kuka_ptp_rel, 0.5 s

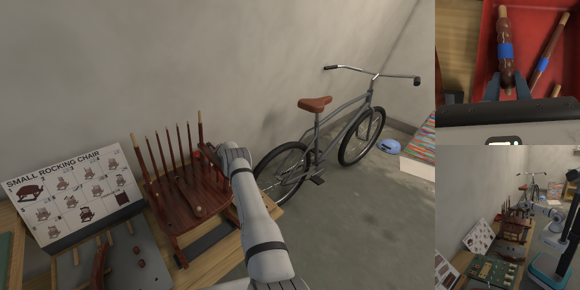R joints 4 85 46 38 29 -67, 858 13 25, 42 27 -87, 55 -84 0, 23. Torso joints 485. Base. Camera 8 133 907, 75 -16 -64, -20 -98 0

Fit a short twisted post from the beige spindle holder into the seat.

PTP_REL {A1 -0.02, A2 0.45, A3 -0.59, A4 -0.27, A5 0.18, A6 0.29}
GRIP(38.3)
